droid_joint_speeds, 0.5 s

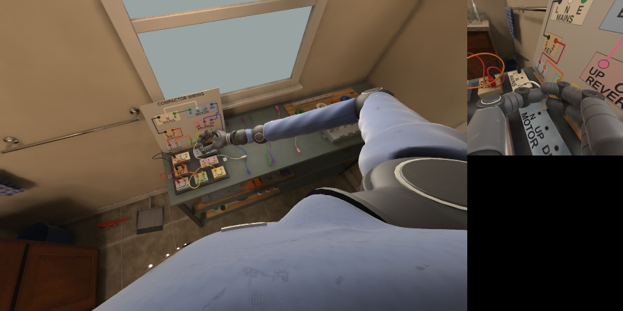R joints 57 50 -103 106 7 -4 147, 717 -31 952, 45 79 -41, 87 -49 1, 0, tips 0 -13 160, 15 1 159, -15 12 161. Torso joints 933. Base. Head -19 58. Camera 121 -30 1734, 49 -17 -85, -33 -94 0

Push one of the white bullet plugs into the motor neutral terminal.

[-0.04, -0.03, 0.00, -0.03, 0.03, 0.00, -0.03, 1.00, 0.000, 0.000, 0.000, 0.000, 0.000, 0.000, 0.000, 0.000, 0.000, 0.000, 0.000, 0.000, 0.000, 0.00, 0.00]
